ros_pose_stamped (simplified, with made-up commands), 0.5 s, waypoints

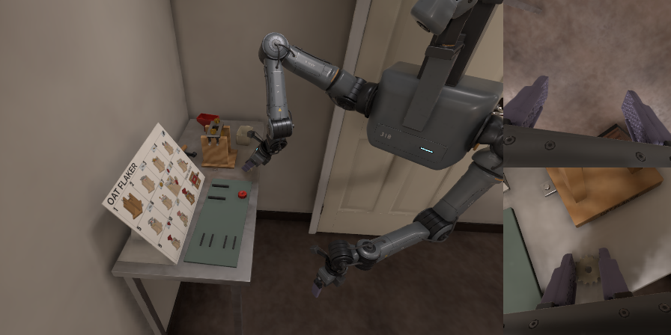R 341 -514 881, 20 -57 -80, -94 -34 0, 31. L 461 -9 656, 2 -4 -100, -95 30 -3, 94. Base. Camera 1025 130 1623, -58 -52 -63, -67 74 0
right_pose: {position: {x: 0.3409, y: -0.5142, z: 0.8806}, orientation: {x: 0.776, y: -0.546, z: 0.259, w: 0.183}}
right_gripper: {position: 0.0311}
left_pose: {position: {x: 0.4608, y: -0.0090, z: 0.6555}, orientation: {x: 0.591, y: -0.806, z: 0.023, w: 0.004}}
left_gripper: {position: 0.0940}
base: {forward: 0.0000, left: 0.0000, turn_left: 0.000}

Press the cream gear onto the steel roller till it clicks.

right_pose: {position: {x: 0.2484, y: -0.6391, z: 0.9365}, orientation: {x: 0.641, y: -0.728, z: 0.209, w: 0.122}}
right_gripper: {position: 0.0182}
left_pose: {position: {x: 0.4605, y: -0.0095, z: 0.6554}, orientation: {x: 0.591, y: -0.806, z: 0.023, w: 0.004}}
